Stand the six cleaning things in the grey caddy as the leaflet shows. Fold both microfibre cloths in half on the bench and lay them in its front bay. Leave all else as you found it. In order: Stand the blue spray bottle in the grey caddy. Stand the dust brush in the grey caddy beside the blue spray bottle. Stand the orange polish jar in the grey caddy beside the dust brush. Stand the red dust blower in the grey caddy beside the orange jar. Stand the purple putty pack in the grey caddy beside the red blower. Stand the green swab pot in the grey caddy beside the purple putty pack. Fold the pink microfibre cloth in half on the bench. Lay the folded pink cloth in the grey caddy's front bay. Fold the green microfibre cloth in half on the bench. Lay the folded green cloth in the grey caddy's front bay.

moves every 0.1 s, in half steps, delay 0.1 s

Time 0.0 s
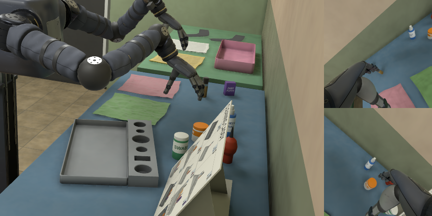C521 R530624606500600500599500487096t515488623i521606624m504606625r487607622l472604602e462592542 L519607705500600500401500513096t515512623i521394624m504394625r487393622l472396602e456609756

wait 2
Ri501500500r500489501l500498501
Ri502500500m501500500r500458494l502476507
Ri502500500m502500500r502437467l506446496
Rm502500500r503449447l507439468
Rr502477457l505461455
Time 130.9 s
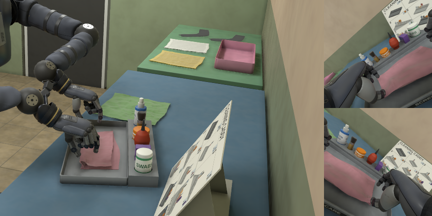C521 R459648535525596507596474508024t515520624i515574625m507543574r490540566l479539559e350598498 L454648588527596497404526492025t515480624i515426625m506457574r490460566l478461560e436596665

R499432502497500529500 L499432502499500530500
R499438502499500530500 L500436500497500529500i500498500
R499452502498500524500 L500452500497500523500
R499466502499500517500 L500468500497500516500
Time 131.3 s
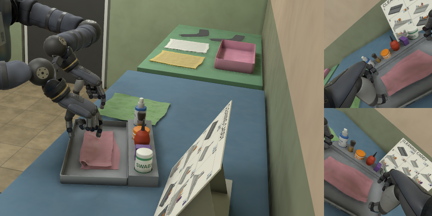C521 R458634535505600506599495509040t515509624i515584625m507543574r490540566l479539559e356594498 L453634588506600495401505491040t515491624i515416625m506457574r490460566l478461560e438592668

L498484499
R500494500 L498494499500500503500
hold
hold
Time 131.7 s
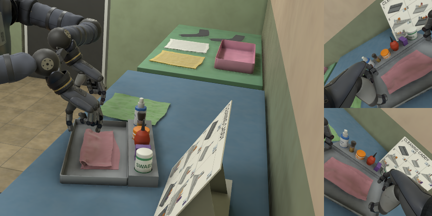C521 R457631535500600505600500509040t515509624i515584625m507543574r490540566l479539559e360593499 L453631588500600494400500491040t515491624i515416625m506457574r490460566l478461560e438591669

R499502514500502500500t500496500i500504500 L507504516500502500500t500504500i500496500
R496504536t500494500i500506500 L513506534500504500500t500506500i500494500e510494539
R495508566500506500500t500495500 L525508562500506500500t500505500e512498567
R495508589500508500500 L534508585500508500500e511506591
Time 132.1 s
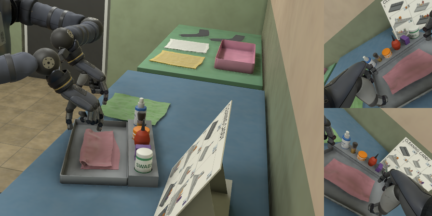C521 R457632540500600506600500507046t515505624i515589625m507543574r490540566l479539559e361593499 L455632593500600494400500494047t515495624i515411625m506457574r490460566l478461560e439591672

R495510604499510502500 L540512597500508500500e506506606
R495512607499510502500 L541510601500510500500e498504612
R496512606500510500500 L540510600500510500500e491500612
R499510605500510500500 L541512598500510500500e484498608
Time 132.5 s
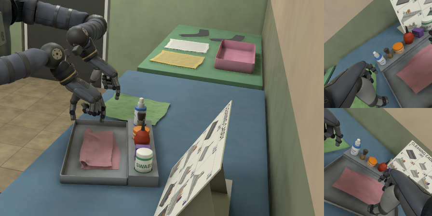C521 R456634562500600505600500500048t515503624i515590625m507543574r490540566l479539559e371597504 L463634614500600495400500500049t515497624i515410625m506457574r490460566l478461560e440592694

R505510608500510500500 L541512598500510500500
R512512608500510500500 L540512600500510500500
R519512606500510500500e581520572 L540512600500510500500
R524512603500508500500e577514576 L541510598500510500500
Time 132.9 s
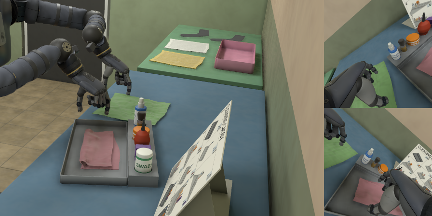C521 R457637585500600505600500492049t515503624i515590625m507543574r490540566l479539559e387604515 L472637635500600494400500508049t515497624i515410625m506457574r490460566l478461560e435592717

R530512599500508500500e574512586 L541510598500508500500
R537512597500510500500e567512591 L541512598500508500500
R544510595500510500500e560508593 L541512601500510500500
R549510595498510499500e555504600 L541512601500510500500
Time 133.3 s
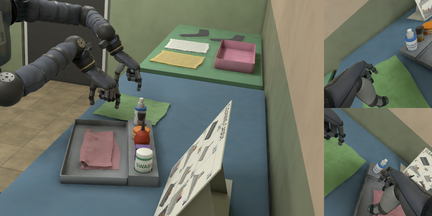C521 R464639606500600505599501485049t515503624i515590625m507543574r490540566l479539559e403606533 L481639656499600495401500515049t515497624i515410625m506457574r490460566l478461560e426591736

R550512593500510497500e547502600 L541510598500510500500
R550512590501510498500e538498599 L540512597500510500500
R543520580500508500500e527498590 L534520585500508500500
R535528565500506500500e517502574 L528528570501506498500
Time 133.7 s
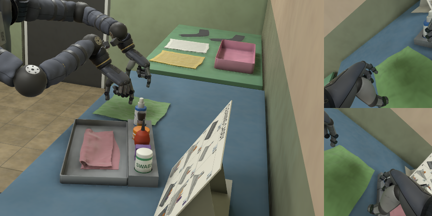C521 R475642626501600505598501478049t515503624i515590625m507543574r490540566l479539559e413607555 L489642678498600495402500522049t515497624i515410625m506457574r490460566l478461560e416589747

R521530538501504498500 L517530542501504498500
R510530513 L507530516
R503522500 L502522504
R500514500 L500514500
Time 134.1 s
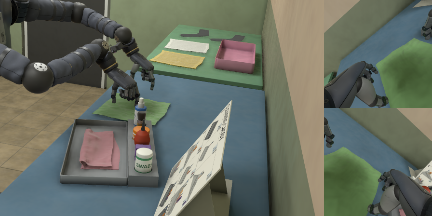C521 R479648634501600505597500475049t515503624i515590625m507543574r490540566l479539559e415608566 L492648686499600495403500525049t515497624i515410625m506457574r490460566l478461560e412590751

R500508500 L500506500
R499504502 L498504499
hold
hold
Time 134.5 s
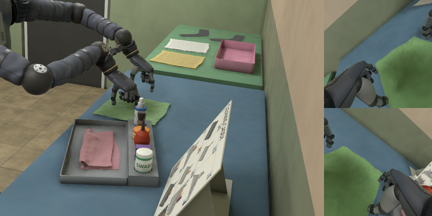C521 R479650634501600505597500476049t515503624i515590625m507543574r490540566l479539559e415609566 L492650686499600495403500525049t515497624i515410625m506457574r490460566l478461560e412591750

hold
R500500500
R500502500t500498500i500502500 L500502500t500502500i500498500
R501510496 L503510497
R502520491497502500500 L505520494
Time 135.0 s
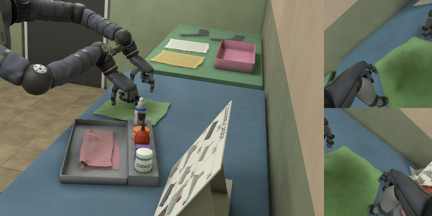C521 R479650634501600505597500476050t515502624i515591625m507543574r490540566l479539559e415609566 L492650686499600495403500525050t515498624i515409625m506457574r490460566l478461560e412591750

R503532487 L506530492503502500500
R503538490 L506536492
R501536493 L504536495
R500530497 L501530498
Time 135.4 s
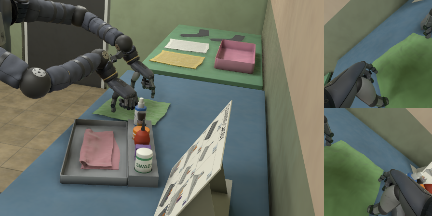C521 R480657631501600504597500475051t515502624i515592625m507543574r490540566l479539559e414612566 L494657684499600496403500525051t515498624i515408625m506457574r490460566l478461560e414593748

R500522500 L500522500
R500516500 L499514502
L497508500
hold
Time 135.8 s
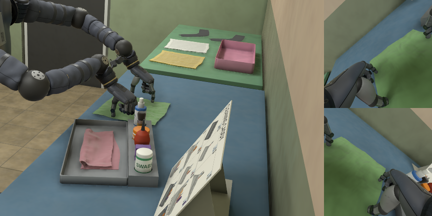C521 R480661631501600504597500475051t515501624i515592625m507543574r490540566l479539559e413614566 L494661684499600496403500525051t515498624i515408625m506457574r490460566l478461560e414595747

L500506500
hold
Rt500504500i500496500 Lt500496500i500505500
Rt500505500i500495500 L499504502t500495500i500506500
R500504500
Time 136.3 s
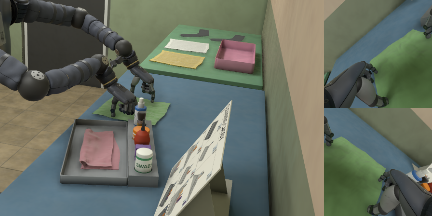C521 R480661631501600504597500475050t515502624i515591625m507543574r490540566l479539559e413614566 L494661684499600496403500525051t515498624i515409625m506457574r490460566l478461560e414596747

Rt500506500i500495500 L500502500t500494500i500507500
Ri500494500
Rt500506500i500494500 Lt500494500i500507500
Rt500506500i500494500 Lt500495500i500506500
Rt500506500i500494500 Lt500495500i500506500
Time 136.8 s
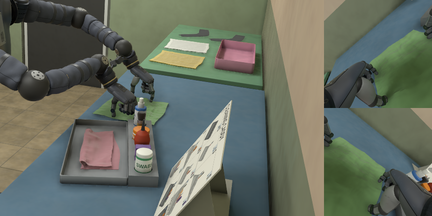C521 R480661631501600504597500475046t515504624i515587625m507543574r490540566l479539559e413614566 L494661684499600496403500525044t515494624i515415625m506457574r490460566l478461560e414596747

Rt500506500i500494500 Lt500495500i500506500
Rt500506500i500494500
Rt500506500i500494500 Lt500495500i500505500
Lt500495500i500505500
Rt500506500i500495500
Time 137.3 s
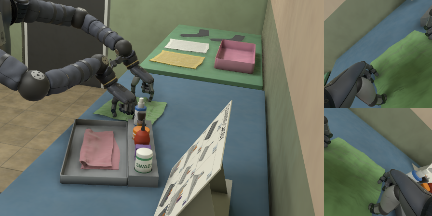C521 R480661631501600504597500475040t514508624i515582625m507543574r490540566l479539559e413614566 L494661684499600496403500525035t514489624i515421625m506457574r490460566l478461560e414596747

Ri500495500 Lt500495500i500505500
Rt501501500 Li501505500
Ri501495500 Lt501496500
Ri501495500 Lt501495500i501505500
Li500505500
Rt500502501i500499500 Lt500495500
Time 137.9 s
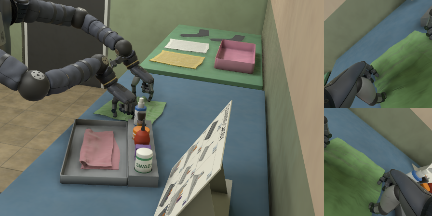C521 R480661631501600504597500475038t515508624i515579625m507543574r490540566l479539559e413614566 L494661684499600496403500525030t515485624i515424625m506457574r490460566l478461560e414595747

Rt500507501i500495500m500500499r500500499 Lt500495500i500505500
Rt501511500i501491499m500500497r500500497l500500498 Li500506500
R500504500t501514499i501488498 Lt500496500
Rt501514499i501490499m500500497r500500497l501500497 Lt500496500i500507500
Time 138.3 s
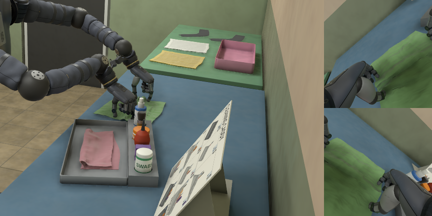C521 R480661631501600504597500475035t515510625i515575625m507544573r490540565l479539559e413614566 L494661684499600496403500525024t515481624i515427626m506457574r490460566l478461560e414596747

Rt501514499i501493499m500500497r500500497 Lt500496500i500507500
Rt501513498i501494499m500500497l501501498 L499504502t500495500i500508499
Rt500512498i500494499m500500497r500500497l500500498 Lt500495500i501509499
R501502498t500510498i500494499m500500497l500500498 Lt500495500i501509499
